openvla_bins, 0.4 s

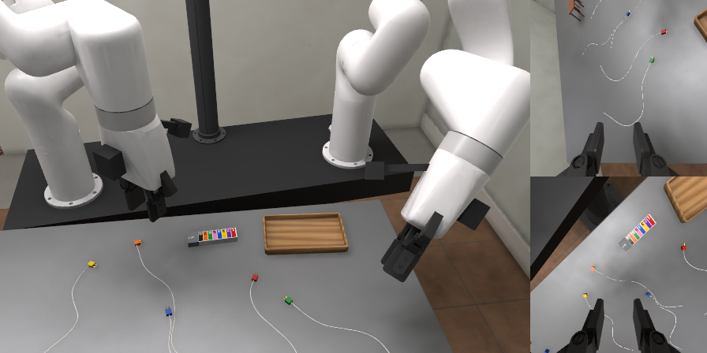R -185 36 705, -1 78 63, 83 35 -43, 38. L 184 110 620, -51 85 12, 19 -2 98, 38. Camera 1420, 0 -78 -62

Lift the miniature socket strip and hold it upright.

138 136 147 128 159 151 108 124 127 138 131 74 147 108
